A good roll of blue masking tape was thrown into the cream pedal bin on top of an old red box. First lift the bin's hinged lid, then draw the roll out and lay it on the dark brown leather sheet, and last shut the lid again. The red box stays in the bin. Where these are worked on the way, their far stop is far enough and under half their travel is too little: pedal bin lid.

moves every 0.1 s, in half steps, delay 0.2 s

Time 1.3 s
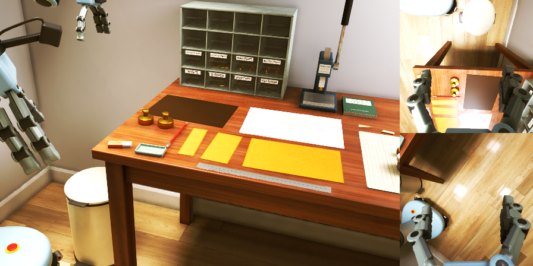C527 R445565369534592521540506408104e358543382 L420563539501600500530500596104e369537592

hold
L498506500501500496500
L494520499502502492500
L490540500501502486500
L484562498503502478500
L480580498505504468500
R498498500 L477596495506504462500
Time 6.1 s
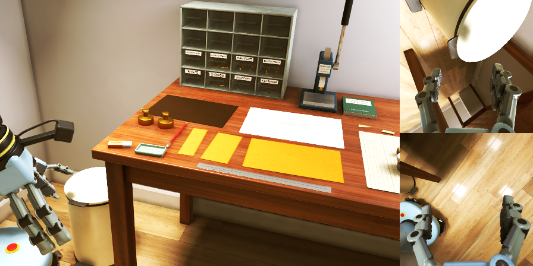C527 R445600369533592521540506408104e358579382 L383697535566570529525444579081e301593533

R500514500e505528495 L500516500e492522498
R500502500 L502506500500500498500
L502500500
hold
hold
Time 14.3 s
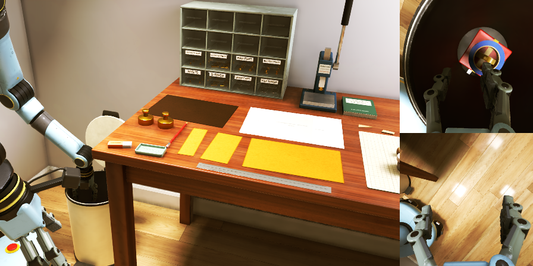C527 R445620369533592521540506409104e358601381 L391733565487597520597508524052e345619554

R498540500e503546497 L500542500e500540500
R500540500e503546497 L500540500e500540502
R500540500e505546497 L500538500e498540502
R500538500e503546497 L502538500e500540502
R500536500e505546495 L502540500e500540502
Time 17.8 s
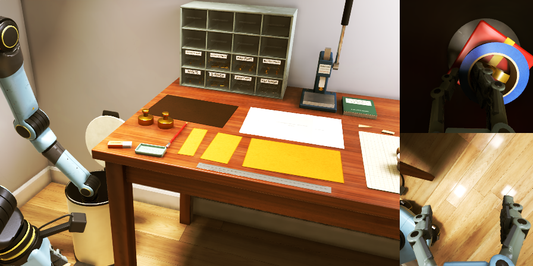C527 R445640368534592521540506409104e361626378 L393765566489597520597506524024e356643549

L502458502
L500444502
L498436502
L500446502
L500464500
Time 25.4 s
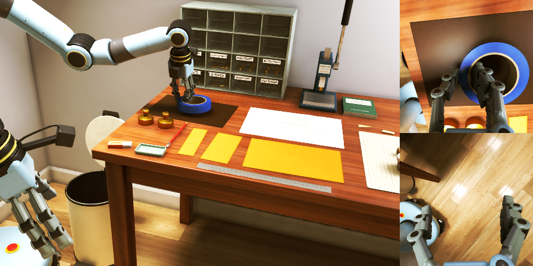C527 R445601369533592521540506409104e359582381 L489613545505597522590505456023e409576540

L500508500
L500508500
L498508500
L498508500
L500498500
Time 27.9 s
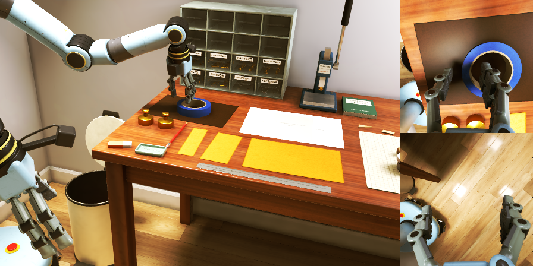C527 R445601369533592521540506409104e359582381 L488609546509597522590502456049e407577542

L437476543497476467500
L433488544497464469500
L433494544496456470497
L433496544498452471497
L433498544498450471500
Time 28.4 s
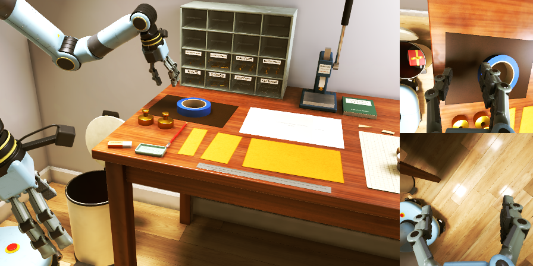C527 R445601369533592521540506409104e359582381 L474601555531592524593476471049e389584566

L433498544496450470500
L432498546496450472500
L432504546497450475500
L432514546497452477500
L430530546496456481500
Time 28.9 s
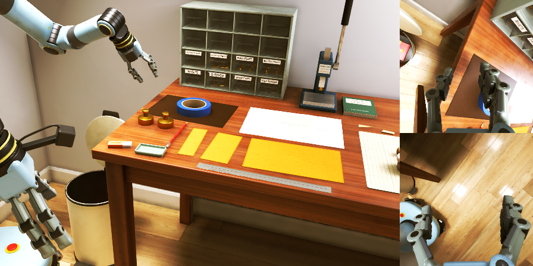C527 R445601369533592521540506409104e359582381 L456600566543582538585450513046e370576590

L430546546492458488500
L430560546491460494500
L431570544491462496500
L431574544491462496500
L431574544488464497500
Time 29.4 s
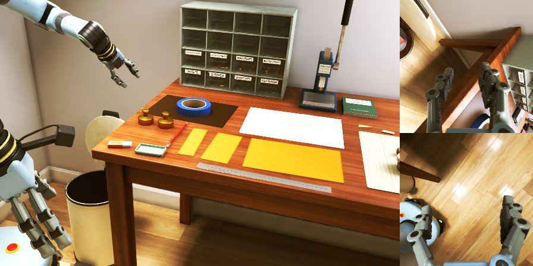C527 R445601369534592521540506409104e359582381 L437610577538578550564439546046e360558605

L433574543488464497500
L436576541490464498500
L444576541493468496500
L454574541495474497500
L467566538495480497500
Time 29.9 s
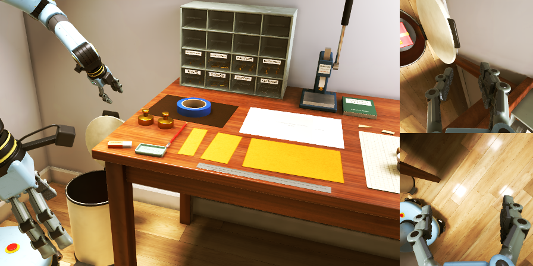C527 R445601369533592521540506409104e359582381 L420631589523582553542443571046e353553609

L480554533497484495500
L491538523499490496500
L495524513500494498500
L497510505
hold
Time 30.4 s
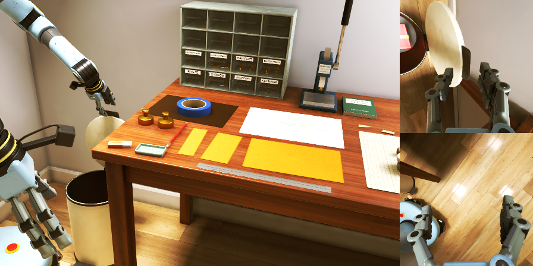C527 R445601369533592521540506409104e359582381 L412647599517583553526444579046e343562605

L500500500
hold
hold
L502504502
L503512507
L502520509
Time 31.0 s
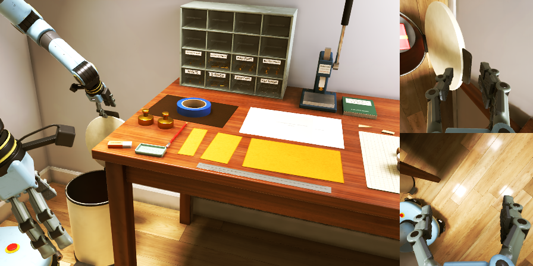C527 R445601369533592521540506409104e359582381 L412649599516583554525444579046e342564604

L500526502
L495526487
L492524472502500498500
L484518451504500499500
L478518432502500498500
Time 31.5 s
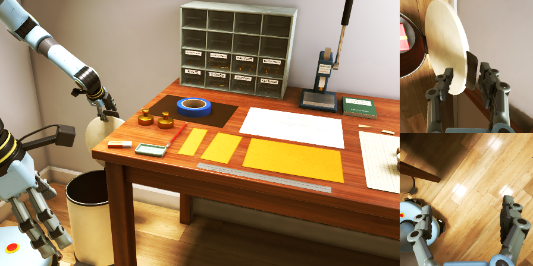C527 R445601369533592521540506409104e359582381 L412654600516583554525444579046e339570599

L474520416503500497500
L471522408505502497508
L470530403507502495500
L472538406508502493518
L473550410507506489500
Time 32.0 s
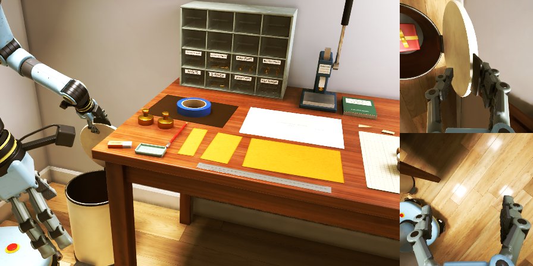C527 R445601369533592521540506409104e359582381 L406659581518580558524440576046e327589579

L475562417506512483513
L476572425503520476500
L478580434502526472510
L484588443499528469500
L487590448497528469500
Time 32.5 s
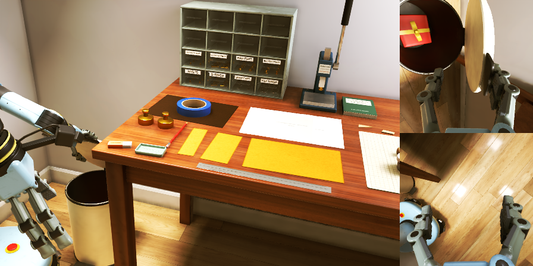C527 R445601368534592521540506409104e359582381 L400674558533573560522432570075e312599544

L487588456498526473500
L488580462498522479500
L490568469497516487500
L493556478498510491500
L496544489
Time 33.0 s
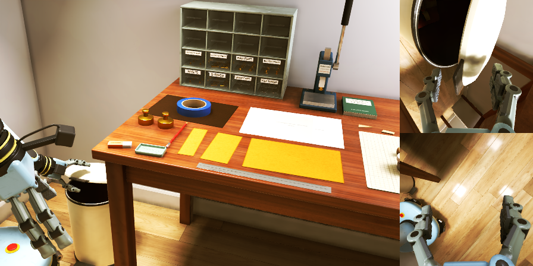C527 R445601369534592521540506409104e359582381 L396697545563560550520426564081e313601532

L497532493500502500500
L498520498
L498514500
L500510500502500500500
L500508500
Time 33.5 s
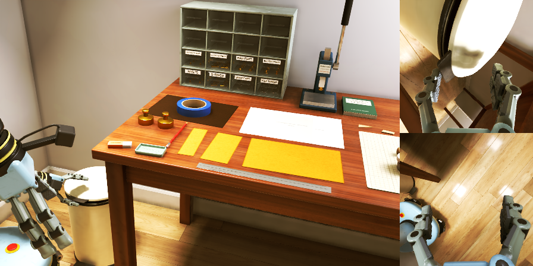C527 R445601369534592521540506409104e359582381 L395708542567557547520425563081e323604528

L500506500
L500506502
L500506500
L500506500
L498506500
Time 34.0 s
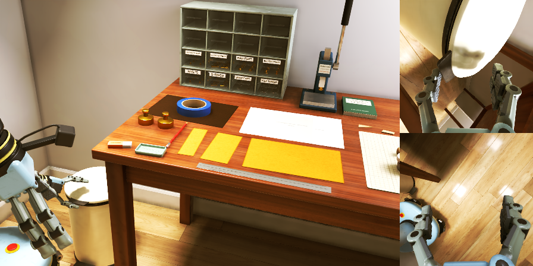C527 R445601369534592521540506409104e359582381 L395711542567557547520424562081e327605527

L495504497500500500506
L488494491496500501500
L479484485491500502516
L469468483483500502500
L462450485477502503511
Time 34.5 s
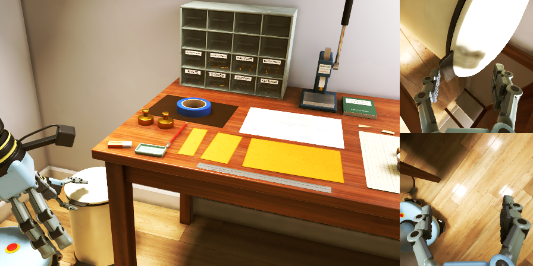C527 R445601369533592521540506409104e359582381 L394711541567558547520425563087e327605527

L459430491474504505500
L464416498475504503500
L474414505482502500500
L484422507490502498500
L492442508
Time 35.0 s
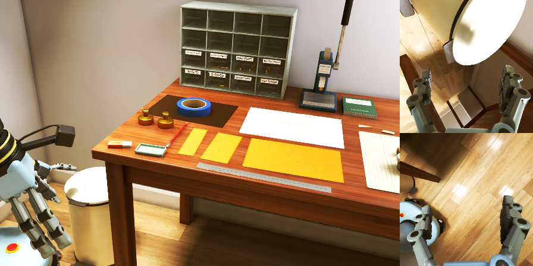C527 R445601369533592521540506409104e359582381 L384696537565569533524441577104e300595534

L494462507
L499482504
L500494500
L500500500500500500500
hold
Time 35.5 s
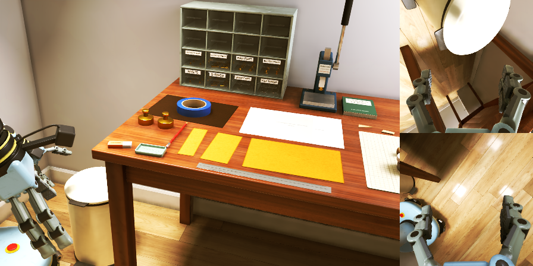C527 R445601369534592521540506409104e359582381 L381683538566570529525444579104e289587537

hold
hold
hold
hold
hold
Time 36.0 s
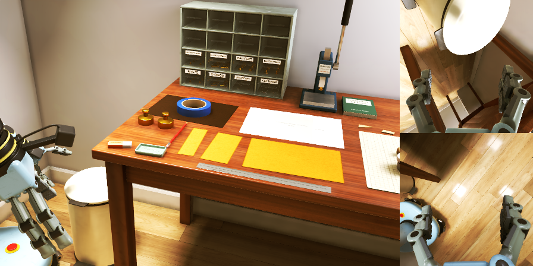C527 R445601369534592521540506409104e359582381 L382683538566570529525444579104e289587537

hold
hold
hold
hold
hold
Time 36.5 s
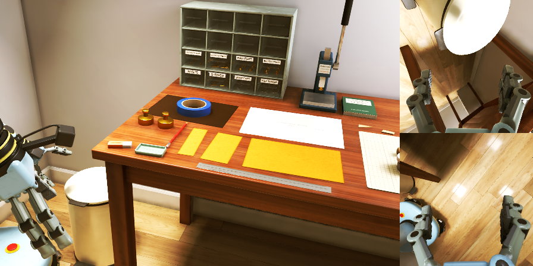C527 R445601369534592521540506409104e359582381 L382683538566570529525444579104e289587537

done
